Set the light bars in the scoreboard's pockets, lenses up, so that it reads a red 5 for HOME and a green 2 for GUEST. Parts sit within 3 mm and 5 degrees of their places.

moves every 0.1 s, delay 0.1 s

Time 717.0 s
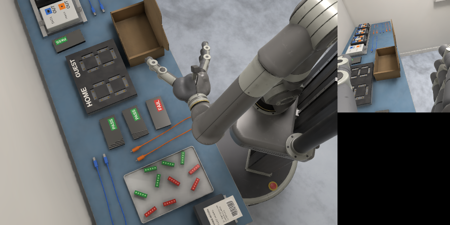C573 R506759374469529591595518526152t500408676i530590678m500590678r470590678e578663349

hold
R500498500
R500494500e500494500
R500489500e499488500
R500485500e498483499
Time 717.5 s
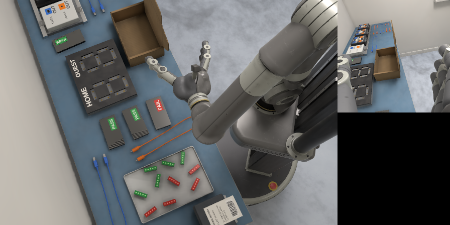C573 R506757374469529591595518526152t500408676i530590678m500590678r470590678e578662349

R500480500e500481500
R500475501e504479501
R500474500e505479502
R500478500e502479501
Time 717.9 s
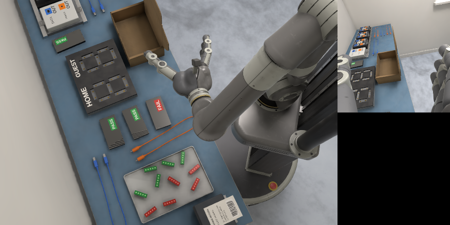C573 R506746374469529591595518526152t500408676i530590678m500590678r470590678e580651350

R500481500e500480500
R500480500e500480500
R500481500e499480499
R500481500e499480500
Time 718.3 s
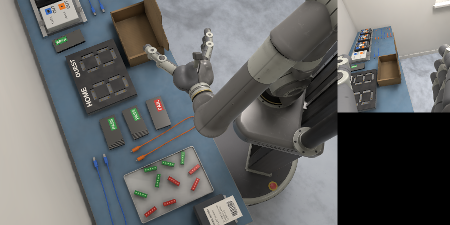C573 R506737374469529591595518527152t500408676i530590678m500590678r470590678e580642350

R500481500e499480500
R500480500e500480500
R501479501e500480500
R500480500e500480500
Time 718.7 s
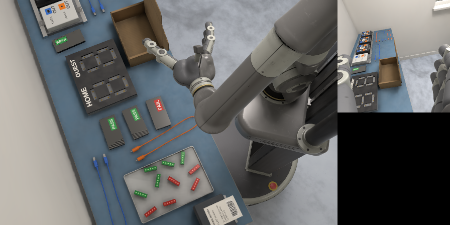C573 R506728374469529591595517526152t500408676i530590678m500590678r470590678e580634350

R500480500e499480500
R500481500e498480500
R500481500e499480499
R500481501e499480499
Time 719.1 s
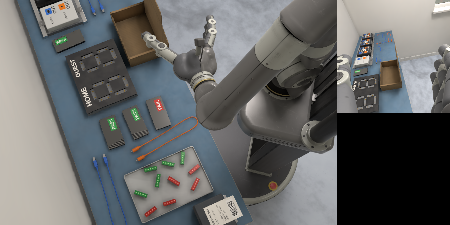C573 R506719374469529591595518527152t500408676i530590678m500590678r470590678e579625350

R500480500e500480500
R500480500e500480500
R500482500e497480499
R500487500e493481498
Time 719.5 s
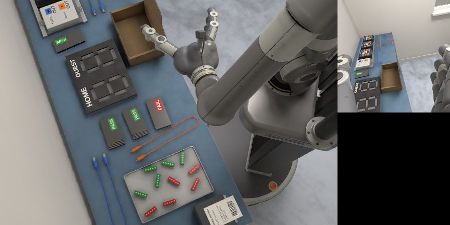C573 R506711374469529591595518526152t500408676i530590678m500590678r470590678e579616349

R500493500e495489499
hold
R500500500
hold
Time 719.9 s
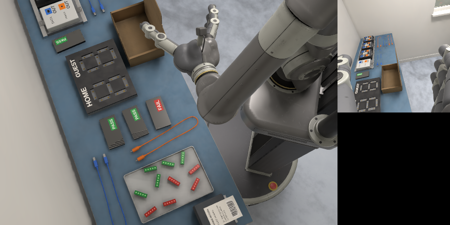C573 R506709374469529591595517526152t500408676i530590678m500590678r470590678e577613349

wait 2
Ri500505498r500505498
Ri500516492r500516492
Ri500522488r500522488
Ri500522486r500522486
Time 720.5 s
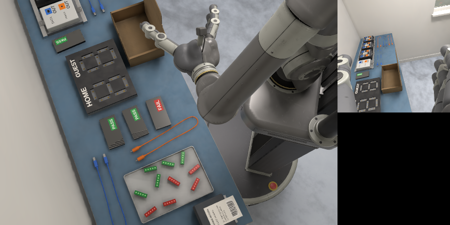C573 R506709374469529591595518526152t500408676i530600674m500590678r470600674e577613349

Ri500516489r500516489
Ri500512491r500512491
Ri500508494r500508494
Ri500505496r500505496
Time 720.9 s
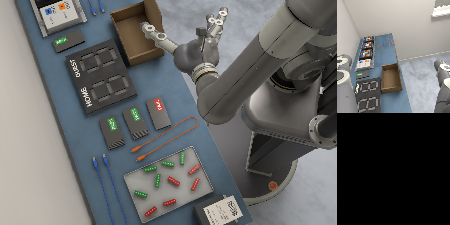C573 R506709374469529591595518526152t500407676i530621660m500590678r470621660e577613349

hold
Ri500501499r500501499
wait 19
Re498500503
hold
